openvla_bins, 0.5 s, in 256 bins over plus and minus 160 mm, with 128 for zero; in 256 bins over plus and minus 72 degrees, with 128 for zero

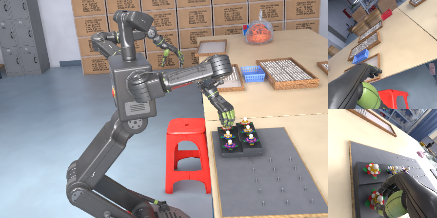R 296 66 1861, 9 93 35, 71 19 -68, 24, tips 15 28 125, 21 66 126, 4 67 126, -13 67 122, -28 69 109. L 51 -264 2285, 9 93 35, -97 16 -17, 96, tips 15 12 123, 21 -106 124, 4 -106 125, -13 -107 122, -28 -104 102. Base. Camera 815, -9 -93 -35

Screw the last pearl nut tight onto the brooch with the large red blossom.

128 128 128 128 128 128 28 128 135 127 128 121 127 128 122 127 128 120 128 128 120 128 128 128 128 128 128 128 255 128 128 128 128 128 128 128 128 128 128 128 128 128 128 128 128 128 128
